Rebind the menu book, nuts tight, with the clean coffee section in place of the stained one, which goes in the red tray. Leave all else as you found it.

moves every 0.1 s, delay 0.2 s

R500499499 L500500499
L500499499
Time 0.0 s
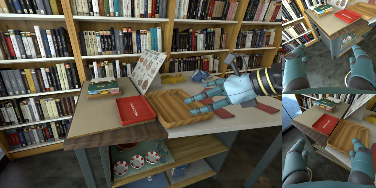C527 R550544337445558560570492571112t519434631i519566631m481566631r481434631e614577283 L410552280520555581595509471112t519566631i519434631m481434631r481566631e385589204 E478527

R500496499e500497500 L500496499e500497500
R500493499e500493500 L500492499e500493500
R501488499e500489500 L501488499e500489500
R501484499e500485500 L501484499e500485500
R500480499e500481500 L501480499e500481500
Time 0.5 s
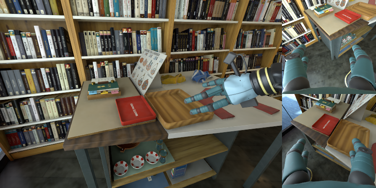C527 R550544337445558560570492571112t519434631i519566631m481566631r481434631e614577283 L410552280520555581595509471112t519566631i519434631m481434631r481566631e385589204 E478527

R500476499e500476500 L500476499e500477500
R500472499e500473500 L500473499e499473500
R500468499e501469501 L500469499e498469500
R500466499e501467501 L500467499e497466499
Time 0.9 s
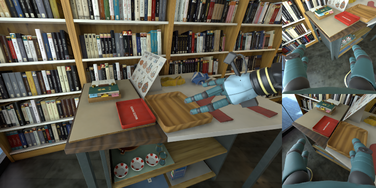C527 R550544337445558560570492571112t519434631i519566631m481566631r481434631e614577284 L410551280520555581595509471112t519566631i519434631m481434631r481566631e384589204 E478527

R500468499e501468500 L500467499e498467499
R500469499e501470500 L500469499e499469500
R500471499e500472500 L500471499e500472500
R500472499e500473500 L500472499e500473500
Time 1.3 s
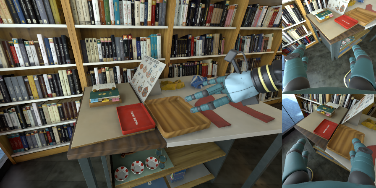C527 R550543337445558560570492571112t519434631i519566631m481566631r481434631e615575284 L410550280520555581595509471112t519566631i519434631m481434631r481566631e384587204 E478527

R500472499e500473500 L500472499e500473500
R500474499e500475499 L500473499e501475500
R501471499e500472500 L500471499e500472500
R501472499e500473500 L500472499e501473500
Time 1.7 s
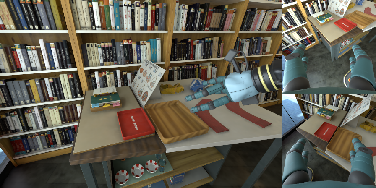C527 R550543337445558560570492571112t519434631i519566631m481566631r481434631e615575284 L410550280520555581595509471112t519566631i519434631m481434631r481566631e384587204 E478527

R501471499e500472500 L500471499e500472500
R500471498e500471500 L501471499e500471500
R500471498e500472500 L501472499e500472500
R500472499e500473500 L501472499e500473500
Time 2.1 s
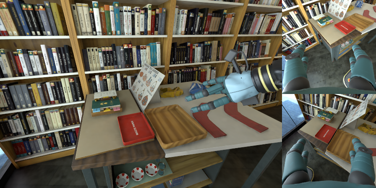C527 R550543337445558560570492571112t519434631i519566631m481566631r481434631e615576284 L410550280520555581595509471112t519566631i519434631m481434631r481566631e384587204 E478527

R500472499e500472500 L500472499e500473500
R500472499e500472500 L500472499e500473500
R500472499e500473500 L500472499e500473500
R500471499e500472500 L500471499e500472500
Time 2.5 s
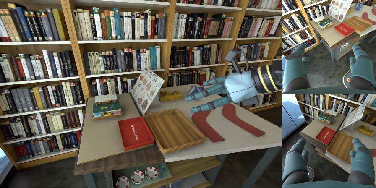C527 R550543337445558560570492571112t519434631i519566631m481566631r481434631e615574284 L410550281520555581595509471112t519566631i519434631m481434631r481566631e384586204 E478527

R500472499e500473500 L500472499e501473500
R500471499e500471500 L500471499e500472500
R500472499e500473500 L500472498e500473500
R501471499e500472500 L500471498e499472500
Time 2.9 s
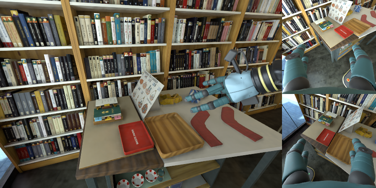C527 R550543337445558560570492571112t519434631i519566631m481566631r481434631e615576284 L410550281520555581595509471112t519566631i519434631m481434631r481566631e384587204 E478527

R501472498e500473500 L500473499e500473500
R501472498e500472500 L501472499e500472500
R500472498e500472500 L501472499e500472500
R500473499e500473499 L501473499e501473500
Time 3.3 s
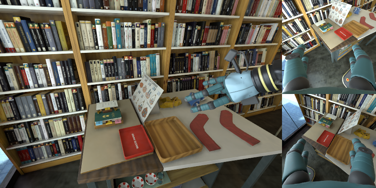C527 R550543337445558560570492571112t519434631i519566631m481566631r481434631e615575284 L410550280520555581595509471112t519566631i519434631m481434631r481566631e384587204 E478527

R500472499e500472500 L500472499e500472500
R500472499e500472500 L500472499e500473500
R500472499e500473500 L500472498e500473500
R500472499e500473500 L500472498e500473500
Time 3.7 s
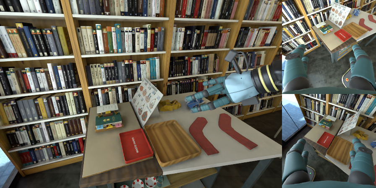C527 R550543337445558560570492571112t519434631i519566631m481566631r481434631e615576284 L410550281520555581595509471112t519566631i519434631m481434631r481566631e384588204 E478527

R500472499e500473500 L500473498e500473500
R500473498e500474500 L500473499e500473500
R500473498e500474500 L500473499e500473500
R501473498e500473500 L500472499e500473500
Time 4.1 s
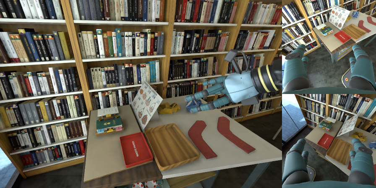C527 R550543337445558560570492571112t519434631i519566631m481566631r481434631e615576284 L410550280520555581595509471112t519566631i519434631m481434631r481566631e384588204 E478527

R501473499e500474500 L500473499e500474500
R501474499e500474500 L501474499e501475500
R500476499e499477499 L501477499e502478500
R500480499e499480498 L501480499e504481500
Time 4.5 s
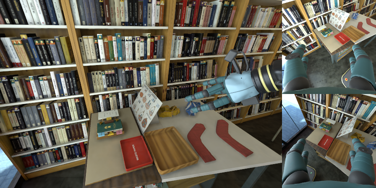C527 R550543337445558560570492571112t519434631i519566631m481566631r481434631e615576284 L410550280520555581595509471112t519566631i519434631m481434631r481566631e384587204 E478527

R500484499e499484499 L500484498e503485500
R500488499e499489499 L500488498e501489500
R500492499
L500496499
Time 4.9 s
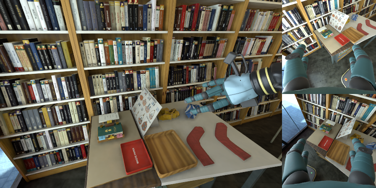C527 R550544337445558560569492571112t519434631i519566631m481566631r481434631e614577283 L410552281520555581595509471112t519566631i519434631m481434631r481566631e385589204 E478527

hold
hold
R501499498
hold
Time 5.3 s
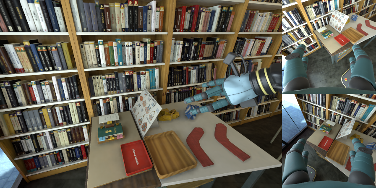C527 R549544337445558560570492571112t519434631i519566631m481566631r481434631e614577283 L410552281520555581595509471112t519566631i519434631m481434631r481566631e385589204 E478527

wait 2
R498499498499500502500
R492500498496499506500
R483502497492498512500
R474504496486498519500
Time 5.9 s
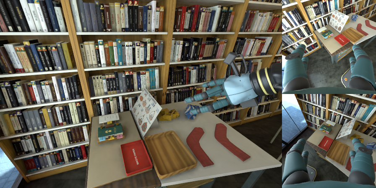C527 R549544337444558560570493571112t519434631i519566631m481566631r481434631e614577283 L410552280520555581595509471112t519566631i519434631m481434631r481566631e385589204 E478527

R464504493479497526500
R456503490471497533500
R449500487461496540500e493513504
R445495484451496546500e491517505
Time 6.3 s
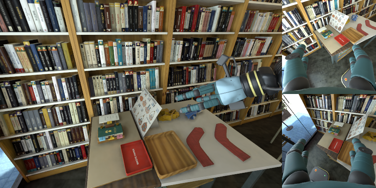C527 R540546336431554549566521572112t519434631i519566631m481566631r481434631e614578284 L410552281520555581595509471112t519566631i519434631m481434631r481566631e385589204 E478527

R444489483439496550500e489519506
R447483485427495552500e488521505
R452478491415493553500e486522505
R459475500404491552500e485523505
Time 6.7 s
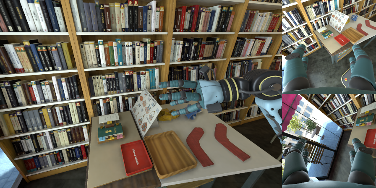C527 R521544330407531520537583543112t519434631i519566631m481566631r481434631e612583285 L410552280520555581595509471112t519566631i519434631m481434631r481566631e385589204 E478527

R466478514393487551500e483525505
R472487530384484549500e481525505
R474503546377481547500e479526505
R472524554377479544500e478525505
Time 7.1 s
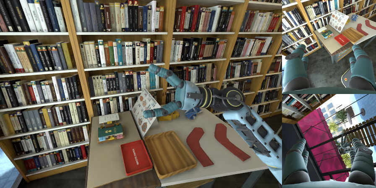C527 R507535330402482502484579441112t519434631i519566631m481566631r481434631e607589287 L410552280519555581595509471112t519566631i519434631m481434631r481566631e385589204 E478527

R466543553382479541500e475524506
R459557544390481539500e473523508
R454564530399483537500e470521510
R450568515406486536500e470519511
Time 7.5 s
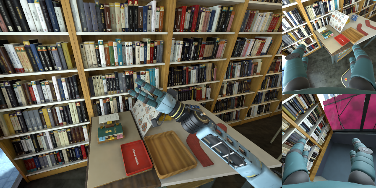C527 R498542348416454530497449414112t519434631i519566631m481566631r481434631e600598289 L410552280519555581595509471112t519566631i519434631m481434631r481566631e385589204 E478527

R449572503411490535500e469515512
R451579495412495534500e468512513
R457591492412503531500e468509514
R467605490413511524500e469507514
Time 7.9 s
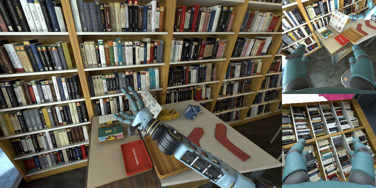C527 R482565355425472560538408504112t519434631i519566631m481566631r481434631e590605291 L410552280519555581595509471112t519566631i519434631m481434631r481566631e385589204 E478527

R480614487418518512500e471504514
R494615480425521500500e474503512
R507609473434521490500e476502510
R516596468444518483500e480503507
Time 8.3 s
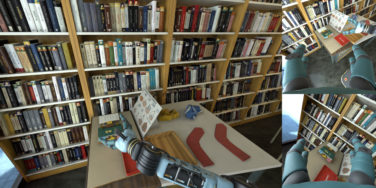C527 R471600353436522573563460567112t519434631i519566631m481566631r481434631e580608295 L410552280520555581595509471112t519566631i519434631m481434631r481566631e385589204 E478527

R521578467453513480500e483503504
R522559468462507481500
R520542472470504484500
R516529477478501488500
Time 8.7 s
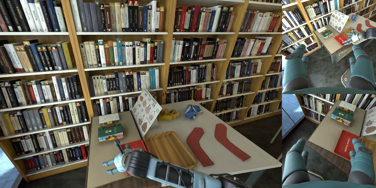C527 R476633342457573554573493568112t519434631i519566631m481566631r481434631e573609297 L410552280520555581595509471112t519566631i519434631m481434631r481566631e385589204 E478527

R512518484485500491500
R507509491491500495500
hold
hold
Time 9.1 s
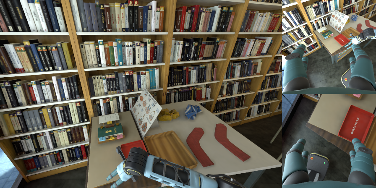C527 R481643335470589534574499568112t519434631i519566631m481566631r481434631e571610297 L410552280520555581595509471112t519566631i519434631m481434631r481566631e385590204 E478527

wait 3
R502499499
hold
hold
R502499499
hold
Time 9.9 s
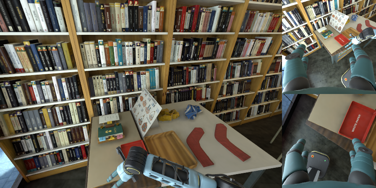C527 R482644334471590532574500567112t519434631i519566631m481566631r481434631e570610297 L410552280520555581595509471112t519566631i519434631m481434631r481566631e385590204 E478527

hold
L501500500
L499503503500500496500
L497508508499500492500
L492517516497500484500
L488525525496499477500
L483537533494498469500
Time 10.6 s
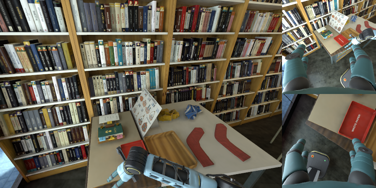C527 R482644334471590532574500567112t519434631i519566631m481566631r481434631e570610297 L410553281522554581595505471112t519566631i519434631m481434631r481566631e386591204 E478527

L480548539493497463500
L479561541491495460500
L481571540490493461500
L485579536488491463500
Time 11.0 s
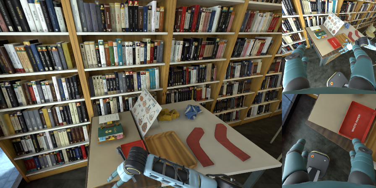C527 R482644334471590532574500567112t519434631i519566631m481566631r481434631e570610297 L405563291537550578592474472112t519566631i519434631m481434631r481566631e391599206 E478527

L489583530488490466500e533531501
L494587523487489469500e534528499
L500589517486488472500e534526497
L504590512485488475500e532522495
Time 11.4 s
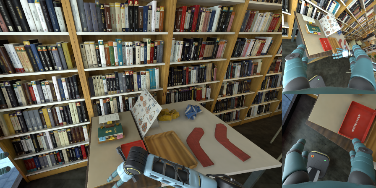C527 R482644334471590532574500567112t519434631i519566631m481566631r481434631e570610297 L399588304551539576573434485112t519566631i519434631m481434631r481566631e401610207 E478527

L507590508485489477500e530519496
L513588502485489479500e529516495
L518587496485489480500e529514492
L523586490484490482500e530512490
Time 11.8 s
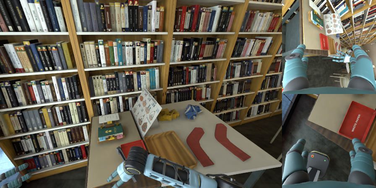C527 R482643334471590532574500567112t519434631i519566631m481566631r481434631e570610297 L399617309553535577550413505112t519566631i519434631m481434631r481566631e412618206 E478527

L526584486484490484500e529511491
L528583483483491485500e527509493
L530582481483491486500e526508495
L534578476483492487500
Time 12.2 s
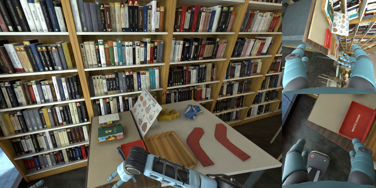C527 R482643334471590532574500567112t519434631i519566631m481566631r481434631e570610297 L405646307553536577527407524112t519566631i519434631m481434631r481566631e422622203 E478527

L538575471483492488500
L542570466483493489500
L545568463483493490500
L546566461483494491500e526503491
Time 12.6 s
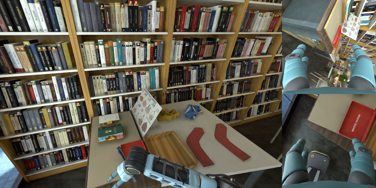C527 R482644334471590532574500567112t519434631i519566631m481566631r481434631e570610297 L415673300551542575509410544112t519566631i519434631m481434631r481566631e430625200 E478527

L547565460483494491500
L548561457483495491500
L551555453483496492500
L553549449482497493500
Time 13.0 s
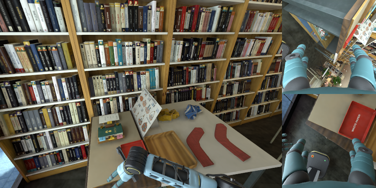C527 R482643334471590532574500567112t519434631i519566631m481566631r481434631e570610297 L430696288551549570495420560112t519566631i519434631m481434631r481566631e439626197 E478527

L555544446483497494500e524497487
L555542445483497494500e524497489
L554540446484498495500e522497493
L549535452485498495500e517498497
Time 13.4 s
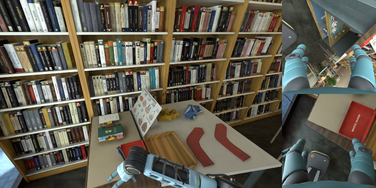C527 R482643334471590532574500567112t519434631i519566631m481566631r481434631e570610297 L448713272553557562485434574112t519566631i519434631m481434631r481566631e446625194 E478527

L541530459487499496500e513499501
L530522469490499497500
L521515478493500498500
L511508488496500499500
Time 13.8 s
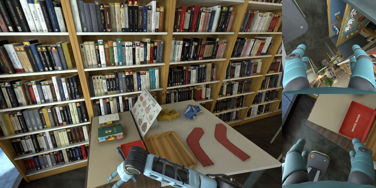C527 R482644334471590532574500567112t519434631i519566631m481566631r481434631e570610297 L464726256555564554479448583112t519566631i519434631m481434631r481566631e452625193 E478527

L505504494
hold
hold
hold
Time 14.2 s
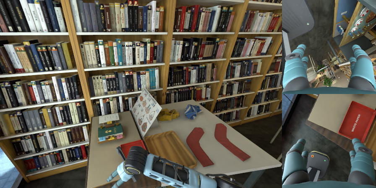C527 R482644334471590532574500567112t519434631i519566631m481566631r481434631e570610297 L470730250556566550477454586112t519566631i519434631m481434631r481566631e454625193 E478527

B501502499
B502507496
B505516492
B508525487
B512534483
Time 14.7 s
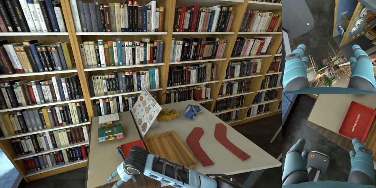C527 R481644334470590532574500567112t519434631i519566631m481566631r481434631e569610297 L469730250556566550478454586112t519566631i519434631m481434631r481566631e453625193 E478527

B514541478
B516548475
B518554471
B521559469
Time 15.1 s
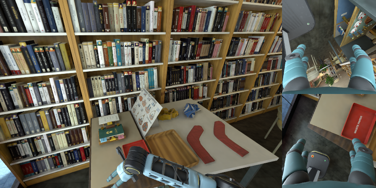C527 R481643334471590532574500567112t519434631i519566631m481566631r481434631e569611297 L469730250556566550478454586112t519566631i519434631m481434631r481566631e453625193 E478527

B523564467
B524567465
R498500500 B524569463
B525570463
